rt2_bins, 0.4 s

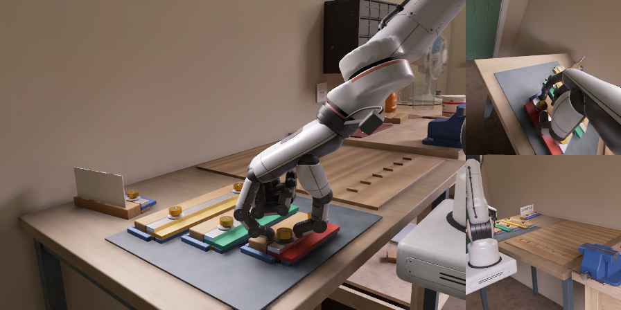R 305 383 34, 0 -1 -100, 87 50 -1, 13, tips 16 41 155, 34 89 157, 9 63 98, -14 58 88, -31 58 79. Camera -38 858 317, 67 -71 -24, -73 -68 -4

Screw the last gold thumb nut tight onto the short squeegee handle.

0 128 128 128 128 128 128 255 130 137 126 127 120 126 128 128 128 128 128 128 128 128 128
